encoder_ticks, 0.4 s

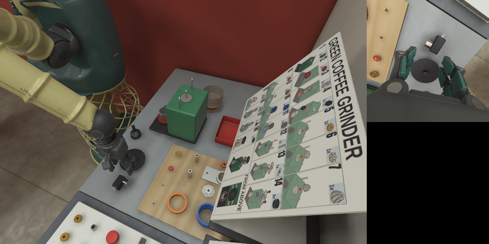R joints 160 40 -14 127 -63 -35 108, 524 -479 853, 3 -2 -100, -99 -15 -3, 62. Torso joints 560. Camera 879 -715 1491, -26 61 -75, 93 37 -2
3874,2507,1885,3492,1327,1652,3272,62,560

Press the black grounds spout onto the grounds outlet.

3847,2515,1859,3460,1363,1666,3329,62,559
